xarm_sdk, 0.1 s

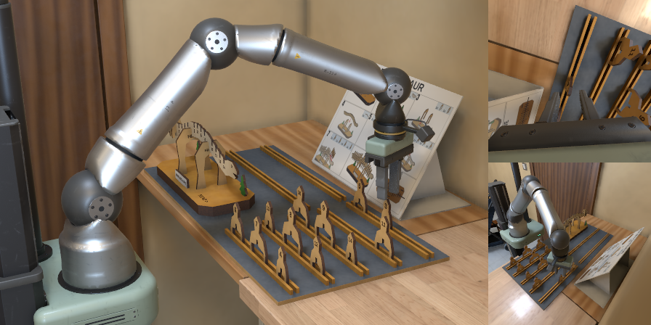R 630 -130 101, 0 0 -100, -92 -39 0, 34. Base. Camera -283 -1441 750, 38 86 -34, 91 -42 -3
arm.set_servo_cartesian([630.2, -130.5, 100.7, 179.9, 0.2, -67.1])
arm.set_gripper_position(265)
base.move(0.0, 0.0, 0.0)

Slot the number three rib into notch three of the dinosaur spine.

arm.set_servo_cartesian([630.3, -129.5, 84.0, 179.9, 0.2, -76.1])
base.move(0.0, -0.1, 0.0)
